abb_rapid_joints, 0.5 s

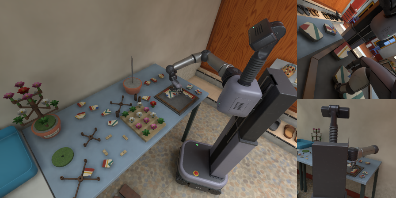R joints 94 59 67 94 -56 -89 -122, 392 -216 27, 0 1 -100, -87 50 1, 29, tips 13 10 105, 12 66 105, 6 38 53, -8 36 47. Torso joints 726. Base. Camera 406 793 867, 16 -70 -69, -96 -26 5
MoveAbsJ [94.4,59.0,66.9,93.8,-55.7,-88.8,-122.4], vmax, fine, tool0;
g_MoveTo 29.1;
Set_thumb [12.6,10.3,104.6];
Set_index [12.4,65.9,105.2];
Set_middle [5.5,38.2,53.1];
Set_ring [-8.2,36.1,46.7];
Set_torso [725.7];
Set_base [0.0,0.0,0.0];

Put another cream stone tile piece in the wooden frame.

MoveAbsJ [95.8,59.6,67.3,94.3,-55.0,-90.0,-121.5], vmax, fine, tool0;
g_MoveTo 36.0;
Set_thumb [12.7,5.0,104.5];
Set_index [12.4,70.6,105.2];
Set_middle [5.6,38.2,53.1];
Set_ring [-8.2,36.2,46.6];
